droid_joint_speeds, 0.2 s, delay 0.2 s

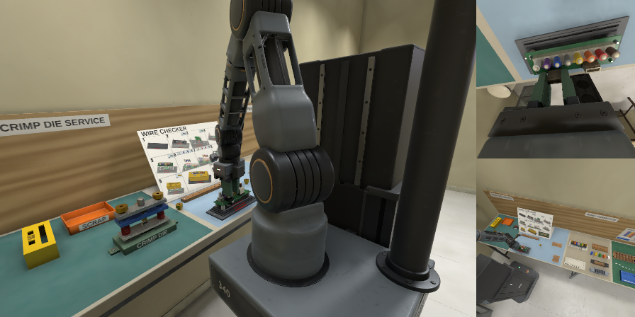R joints 108 14 133 0 32 -26, -43 -311 77, -1 -1 -100, -99 -14 1, 21. Torso joints 467. Base. Camera 362 225 366, -61 -75 -26, -77 64 -3

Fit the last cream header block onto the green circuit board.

[-0.01, 0.07, 0.01, -0.03, -0.09, 0.03, 0.84, 0.000, 0.000, 0.000, 0.00]
